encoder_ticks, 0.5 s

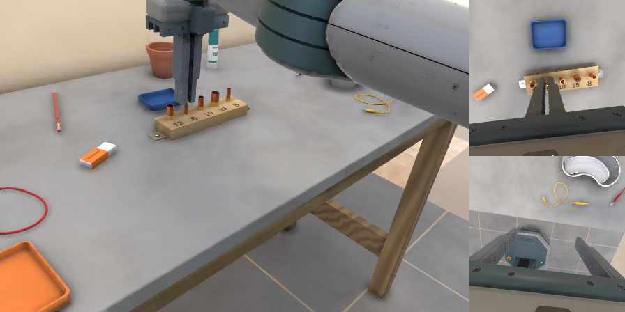R joints 115 35 -89 99 113 -102 67, 567 -171 1070, 0 0 -100, 0 -100 0, 128. L joints 96 14 -91 40 92 -92 25, 826 199 907, 5 0 -100, 0 -100 0, 7. Torso joints 575. Camera 303 601 1194, 59 -61 -52, -68 -73 8
3359,2446,1041,3173,3335,886,2807,128,3145,2210,1013,2499,3095,997,2334,7,575

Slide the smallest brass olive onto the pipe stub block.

3358,2446,1041,3174,3334,887,2807,128,3130,2214,997,2510,3099,1022,2340,0,576
